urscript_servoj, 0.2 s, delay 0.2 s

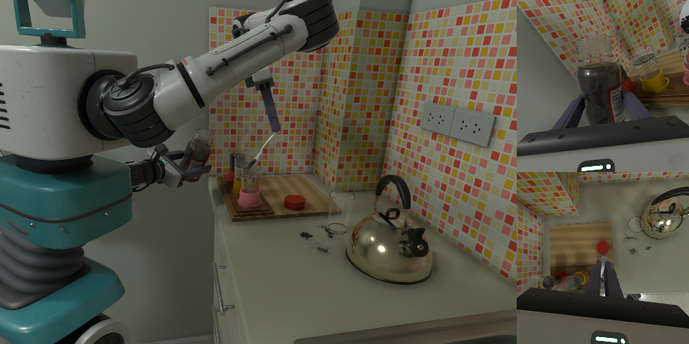R joints 129 40 -113 100 -80 91 112, 506 -253 265, 25 -23 -94, -84 -53 -9, 9. L joints 21 16 -70 116 125 75 48, 496 8 116, 100 -6 -7, -9 -91 -41, 76. Torso joints 387. Base. Camera -332 -654 437, 84 45 -32, 48 -87 5
servoj([2.2506, 0.6949, -1.9702, 1.7394, -1.4025, 1.5942, 1.9575]) # right
rq_move(238) # right
servoj([0.3590, 0.2767, -1.2253, 2.0165, 2.1788, 1.3088, 0.8368]) # left
rq_move(103) # left
set_torso([0.387])
set_base([0.000, 0.000, 0.0000])

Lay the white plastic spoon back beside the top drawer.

servoj([2.3229, 0.5682, -1.9800, 2.0457, -1.6262, 1.6225, 2.1420]) # right
rq_move(254) # right
servoj([0.2908, 0.2944, -1.2259, 1.9734, 2.0756, 1.1749, 1.2072]) # left
rq_move(123) # left
set_base([0.000, 0.000, 0.0001])
